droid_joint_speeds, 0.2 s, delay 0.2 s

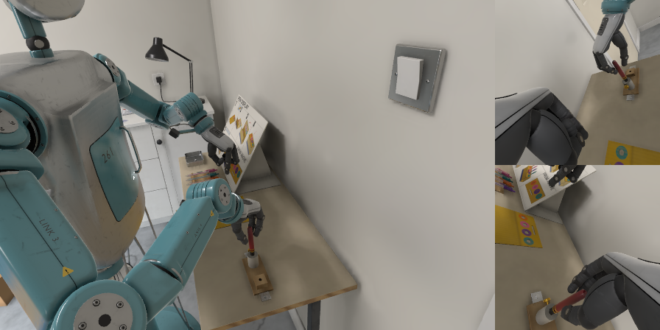R joints 47 42 -69 118 34 -56 27, 424 -82 852, 5 4 -100, 70 71 6, 20, tips 16 29 125, 24 64 125, 7 64 125. L joints 27 47 -40 138 34 -75 29, 386 140 923, 6 -5 -100, -82 56 -8, 0, tips 21 -44 80, 17 -48 124, 6 -44 74. Torso joints 323. Base. Camera 401 -644 1353, 6 88 -47, 99 -11 -8

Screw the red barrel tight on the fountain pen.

[0.45, -0.23, -0.21, -0.79, 2.07, -0.28, -2.75, 0.80, 0.000, 0.000, 0.000, 0.000, 0.000, 0.000, 0.000, 0.000, 0.000, 0.00, 0.00, 0.00, 0.00, 0.00, 0.00, 0.00, 1.00, 0.000, 0.000, 0.000, 0.000, 0.000, 0.000, 0.000, 0.000, 0.000, 0.000, 0.000, 0.000, 0.00]
